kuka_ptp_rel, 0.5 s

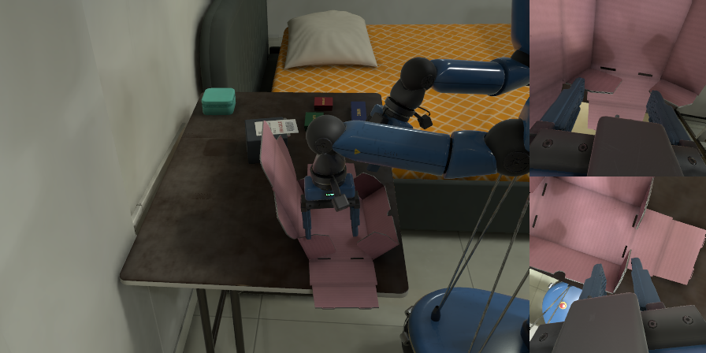R joints -13 -21 125 -3 -76 -6, 399 -151 122, 46 6 -88, 30 -95 9, 36. L joints -22 24 71 0 -99 -78, 531 30 86, -6 2 -100, -98 18 6, 84. Torso joints 716. Camera 763 883 828, -10 -82 -57, -99 15 -4

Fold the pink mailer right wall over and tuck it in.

R: PTP_REL {A1 -20.61, A2 -10.89, A3 -5.03, A4 -32.83, A5 19.28, A6 55.63}
L: PTP_REL {A1 0.02, A2 0.04, A3 -0.10, A4 0.01, A5 0.04, A6 -0.02}
